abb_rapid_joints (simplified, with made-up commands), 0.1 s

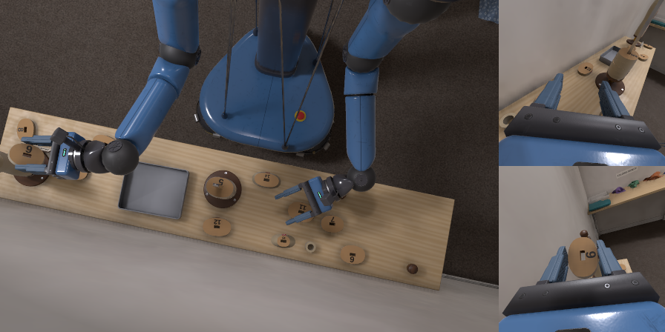R joints 8 7 114 109 81 66, 486 -483 397, 16 -97 -20, -98 -13 -17, 52. L joints 15 -8 85 76 -67 83, 477 117 125, 55 -78 -31, -82 -58 0, 65. Torso joints 743. Base. Camera 490 17 1389, -8 -2 -100, -21 98 0
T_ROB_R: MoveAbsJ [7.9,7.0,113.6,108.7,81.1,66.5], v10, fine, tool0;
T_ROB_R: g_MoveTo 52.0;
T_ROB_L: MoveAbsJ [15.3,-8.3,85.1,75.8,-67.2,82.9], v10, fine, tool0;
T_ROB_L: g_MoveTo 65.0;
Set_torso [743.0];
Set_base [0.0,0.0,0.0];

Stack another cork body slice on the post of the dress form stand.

T_ROB_R: MoveAbsJ [7.7,7.0,113.7,108.6,81.2,66.5], v300, fine, tool0;
T_ROB_R: g_MoveTo 32.8;
T_ROB_L: MoveAbsJ [15.4,-8.3,85.0,75.8,-67.4,82.8], v300, fine, tool0;
Set_base [-0.1,44.9,0.0];
